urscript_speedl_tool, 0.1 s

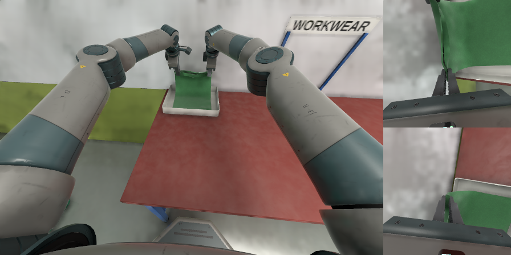R 112 359 801, 5 85 53, -8 53 -84, 12. L -86 363 816, 5 85 52, -9 52 -85, 7. Base. Head 5 47. Camera 521, 0 73 68, 100 0 0

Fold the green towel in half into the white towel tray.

speedl(in_tool([0.004, 0.036, -0.020, 0.00, 0.00, 0.00]), a=5) # right
rq_move(242) # right
speedl(in_tool([0.002, 0.032, -0.025, 0.00, 0.00, 0.00]), a=5) # left
rq_move(246) # left
set_base([0.000, 0.000, 0.00])
set_head([0.00, 0.00])
